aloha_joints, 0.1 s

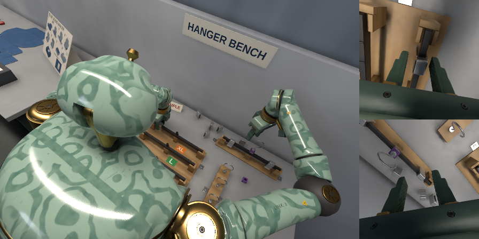R joints 106 49 -83 87 -131 126 115, 550 -301 213, 0 0 -100, -87 50 0, 42. L joints 92 33 -93 113 113 -104 23, 441 110 63, 1 0 -100, 100 1 1, 36. Torso joints 266. Base. Camera 1 -184 751, 59 26 -76, 54 -83 14
[1.610, 0.578, -1.621, 1.965, 1.964, -1.808, 0.397, 0.33, 1.857, 0.847, -1.457, 1.522, -2.292, 2.206, 2.000, 0.38, 0.266, 0.000, 0.000, 0.000]

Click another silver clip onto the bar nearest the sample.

[1.646, 0.581, -1.616, 1.973, 2.008, -1.823, 0.407, 0.33, 1.860, 0.801, -1.497, 1.460, -2.309, 2.182, 1.913, 0.38, 0.266, 0.000, 0.000, 0.000]
